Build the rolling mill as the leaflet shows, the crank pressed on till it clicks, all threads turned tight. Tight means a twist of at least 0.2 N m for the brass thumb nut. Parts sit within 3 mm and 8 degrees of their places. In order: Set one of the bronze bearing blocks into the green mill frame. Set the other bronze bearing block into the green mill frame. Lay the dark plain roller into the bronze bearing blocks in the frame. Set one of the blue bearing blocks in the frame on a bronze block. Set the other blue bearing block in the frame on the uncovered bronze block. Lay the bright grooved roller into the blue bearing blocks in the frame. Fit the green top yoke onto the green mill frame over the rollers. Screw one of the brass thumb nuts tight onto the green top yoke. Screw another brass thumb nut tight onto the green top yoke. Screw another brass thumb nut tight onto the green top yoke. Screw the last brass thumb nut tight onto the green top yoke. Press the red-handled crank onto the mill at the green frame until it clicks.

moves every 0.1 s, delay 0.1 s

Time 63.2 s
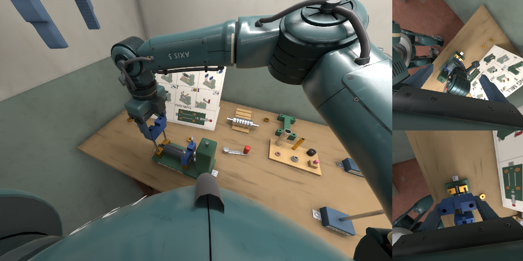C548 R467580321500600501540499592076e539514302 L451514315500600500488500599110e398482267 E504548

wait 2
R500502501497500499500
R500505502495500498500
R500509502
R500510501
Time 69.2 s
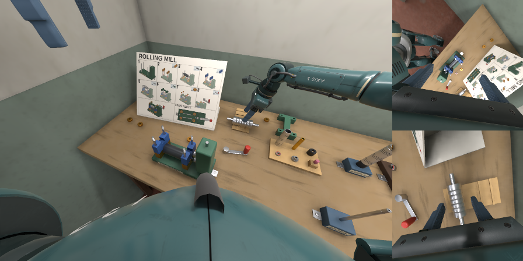C548 R556602362475596509534500594062e604533292 L451513315500600500488500599110e398482267 E504548

R499502500500500501500
R497510500
R496518499500501500500
R497522499
R498523500
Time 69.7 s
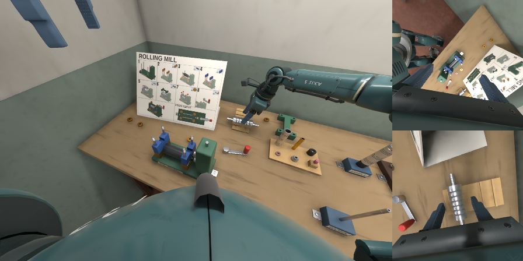C548 R555606362474596510535500594062e603536293 L451513315500600500488500599110e398482267 E504548

R499519500
R500514500
R500507500
hold
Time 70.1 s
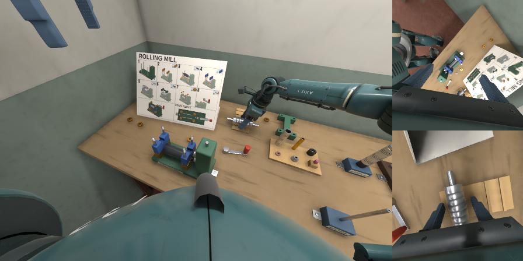C548 R554614362474596510535500594062e602539293 L451513315500600500488500599110e398482267 E504548

hold
R500499500500500500467
hold
hold
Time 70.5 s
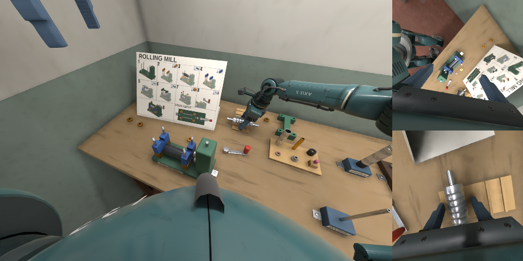C548 R554614362474596510535500594053e602539293 L451513315500600500488500599110e398482267 E504548

hold
hold
hold
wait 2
R500485500
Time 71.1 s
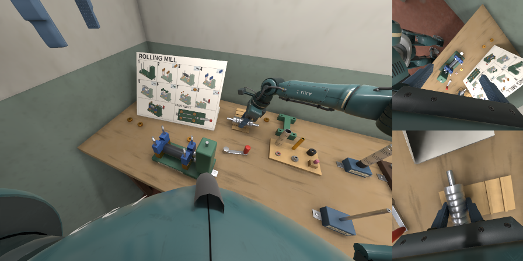C548 R554614362474596510535500594039e602539293 L451513315500600500488500599110e398482267 E504548

R498468499
R490447496
R482435490501500501500e504468495
R471437483501501501500e501468496
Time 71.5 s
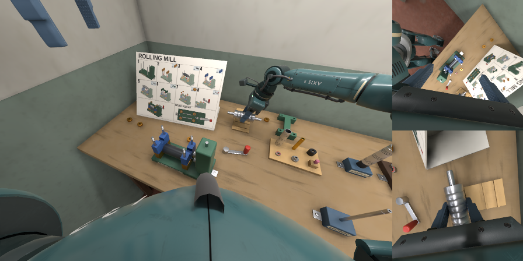C548 R551597359474596510535500594039e604530291 L451513315500600500488500599110e398482267 E504548

R462445478e497470497
R454456472e491473501
R450463470500501500500e487475503
R446471467e483479506
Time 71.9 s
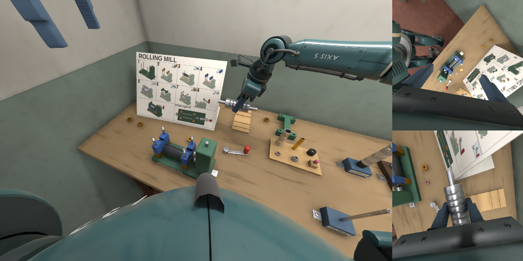C548 R533578348475596510536500593039e601519291 L451513315500600500488500599110e397482267 E504548

R444476467500501501500e478480508
R443482466500501501500e474481509
R443487465500501501500e469482510
R443492464500501501500e465484511
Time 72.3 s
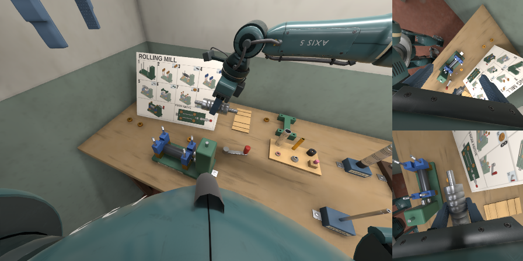C548 R509572334475596510538500592039e590511295 L451514315500600500488500599110e398482267 E504548

R443495465500501501500e460486511
R444502466e457489510
R448508468500501500500
R462513476
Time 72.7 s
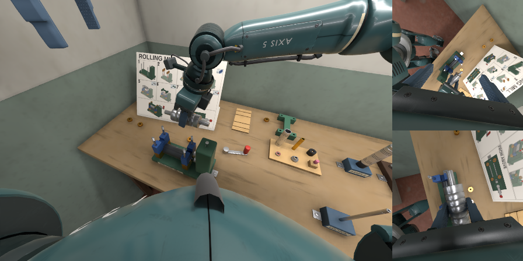C548 R486573319475596511539500592039e572506300 L451514315500600500488500599110e398482267 E504548

R477514486
R491509495
hold
R501497500
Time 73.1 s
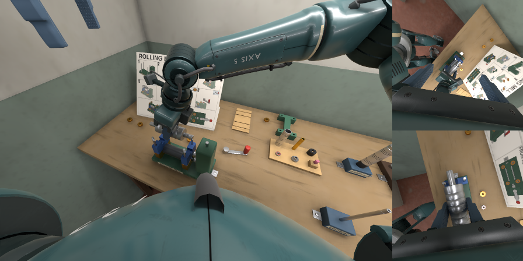C548 R480578316475596511540500592039e566507301 L451513315500600500488500599110e398482267 E504548

hold
R500499500
R500510500500501501500
R500524499500502501500
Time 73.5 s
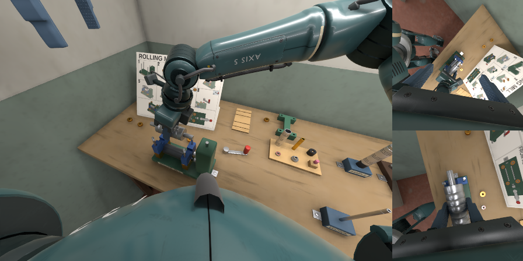C548 R480580316474596511540500592039e566508301 L451513315500600500488500599110e398482267 E504548

R501533499
R501534499
R501528500
R500519499
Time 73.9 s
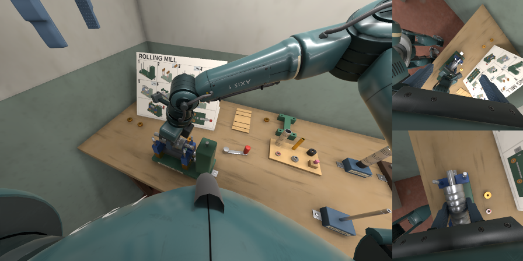C548 R480595316474596511541501591039e564515304 L451513315500600500488500599110e398482267 E504548

R500512500
R500508499
R501504499
hold
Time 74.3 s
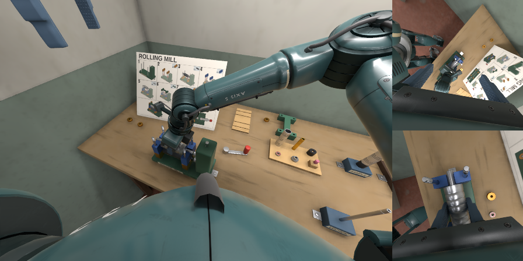C548 R480599316474596511541500591039e563518305 L451513315500600500488500599110e398482267 E504548

hold
R500497500
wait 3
R500500500500500500514
hold
hold
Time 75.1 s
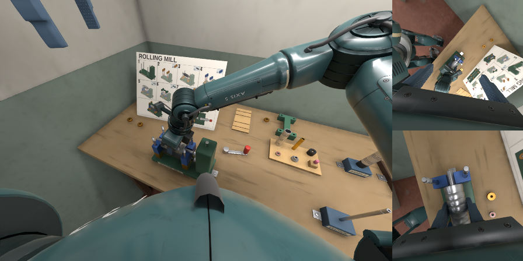C548 R479599316474596511541500591045e563518305 L451513315500600500488500599110e398482267 E504548

hold
hold
hold
R500495499
R500483499
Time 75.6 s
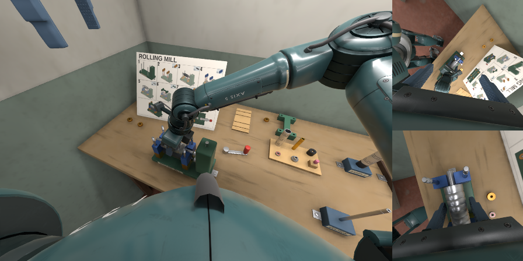C548 R480599316474596511541500591053e563517305 L451514315500600500488500599110e398482267 E504548

R501471500
R501463500
R505462501500499500500
R516468505500496499500
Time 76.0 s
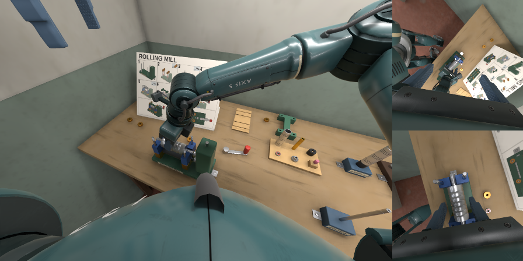C548 R480586316474596511541500591053e566511303 L451513315500600500488500599110e398482267 E504548

R532477511500492498497
R547483515499487498500
R557487518499483497500
R561491519499481496500
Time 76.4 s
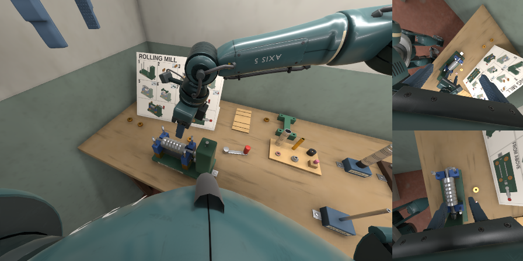C548 R495577321475597507528500596050e583512299 L451514315500600500488500599110e398482267 E504548

R562493520499480496500e541508484
R562495520500479496500e536507483
R563497520500478495500
R563500519500478495500
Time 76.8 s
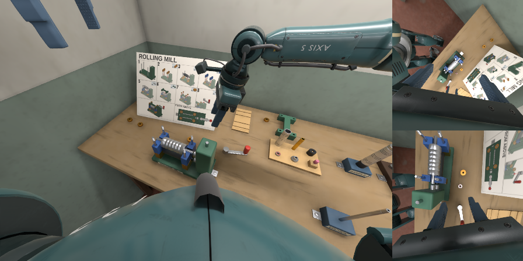C548 R521574329479598500498500600050e599516292 L451514315500600500488500599110e397482267 E504548

R562501520501478495500
R562503520502477495500
R563505520502477495500
R563506521502477496500e514506489
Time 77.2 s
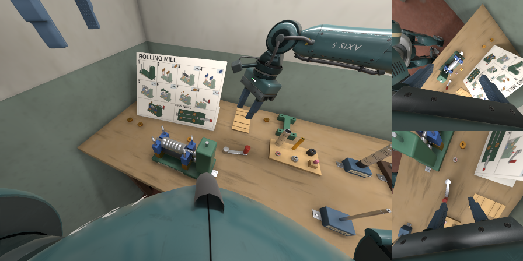C548 R548575337486599496466499594050e609521286 L451514315500600500488500599110e398482267 E504548

R562508521502477496500e511505491
R561511521502478496500e509508493
R561515520503478496500e508511495
R560518520503478496500e506510496
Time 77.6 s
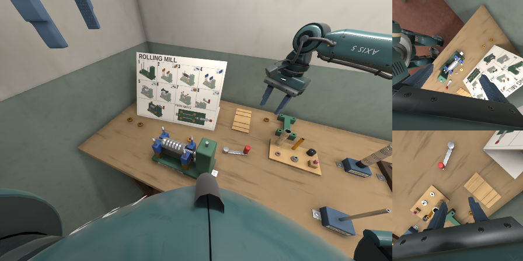C548 R574579346492600495438499579050e613524283 L451514315500600500488500599110e398482267 E504548

R558522520503479496500
R555528520503480497500
R550536518503482497500
R541543515503484498500
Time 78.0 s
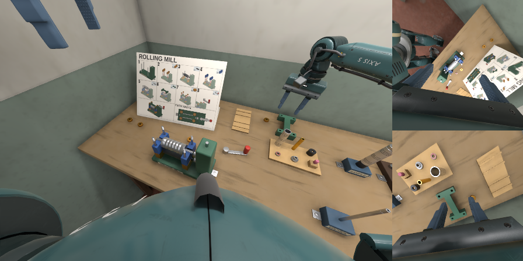C548 R598589355498600497418500557050e614530283 L451514315500600500488500599110e397482267 E504548

R529545511503487498500
R516538506
R505527503501497499500
R500513502
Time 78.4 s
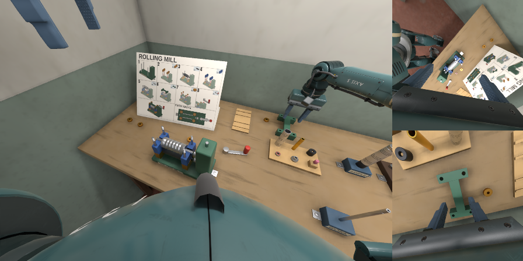C548 R609606358500600500410500544050e612538285 L451514315500600500488500599110e397482267 E504548

hold
hold
R499510499
R498520498500501500500
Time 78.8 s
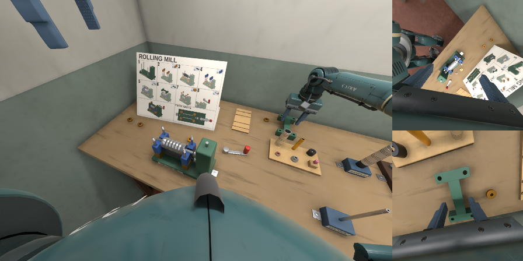C548 R609608359500600500410500544050e612539285 L451514315500600500488500599110e397482267 E504548

R498521498
R499515499
R500508499
R500503500
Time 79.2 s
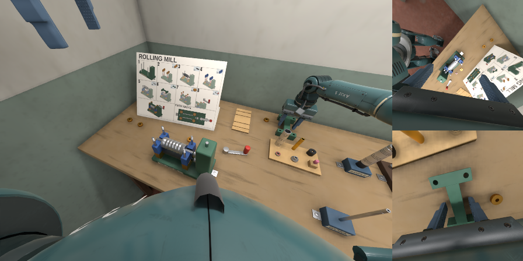C548 R608616358500600500410500544050e611542286 L451514315500600500488500599110e397482267 E504548

hold
R499500500500500500464
hold
hold
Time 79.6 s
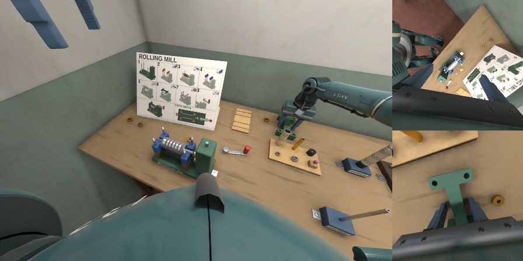C548 R608616358500600500410500544043e611542286 L451514315500600500488500599110e397482267 E504548

hold
hold
hold
hold
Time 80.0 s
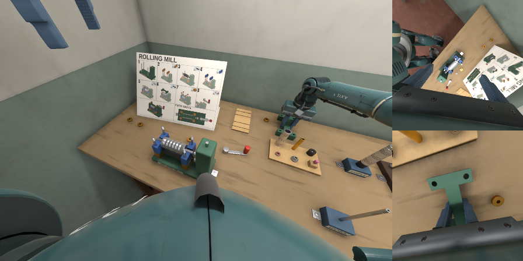C548 R608616358500600500410500544026e611542286 L451514315500600500488500599110e397482267 E504548

hold
R500485500
R499467500500501500500
R493446499501504500500e507473492
R485434495501508500500e508469490
R475433490501511501500e507468491
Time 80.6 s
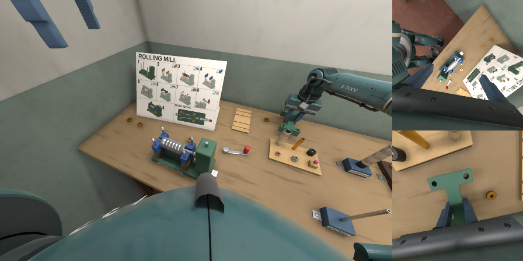C548 R606602357500600500412500548026e614533283 L451513315500600500488500599110e397482267 E504548

R466438487500514501500
R458446484500516500500
R452451481500518500500
R447458479500519501500
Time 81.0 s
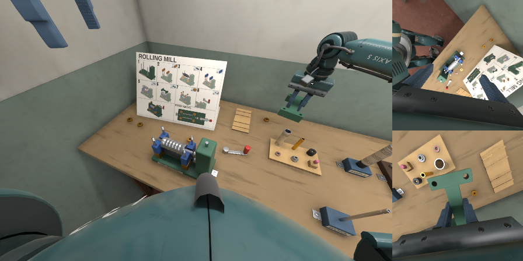C548 R592578351500600500424500565026e615523279 L451514315500600500488500599110e397482267 E504548

R443463478500520501500
R440469477500520501500
R438473476500521501500e486480507
R437478475500522501500e482480510
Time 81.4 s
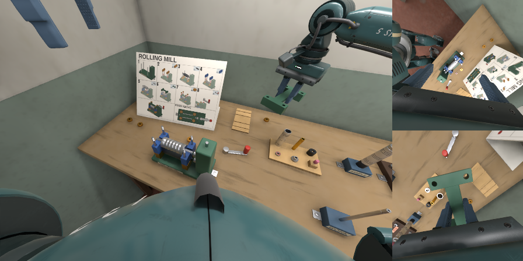C548 R568565342500600500447500585026e611515281 L451514315500600500488500599110e397482267 E504548

R437481475500522501500e478480512
R436485475500521501500e474481514
R435488475500521501500e470481515
R434492474500521501500e465481516
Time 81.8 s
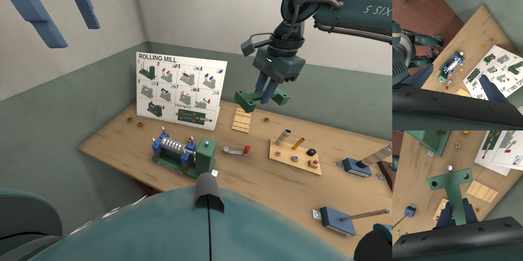C548 R543559331500600501476499597026e601507287 L451513315500600500488500599110e397482267 E504548

R435495474500521500500e461482516
R435499474500521500500e457483515
R435502474500521501500e453485514
R436507474500519501500e451488512
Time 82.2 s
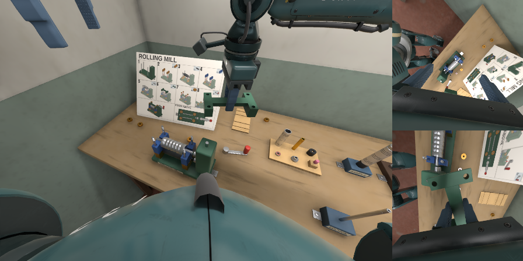C548 R516558320501600501508499600026e583500293 L451513315500600500488500599110e398482267 E504548

R438512475500518501500e448491510
R442520477500518501500e448497509
R448526479500516501500e452503508
R464528486500510501500e465508507
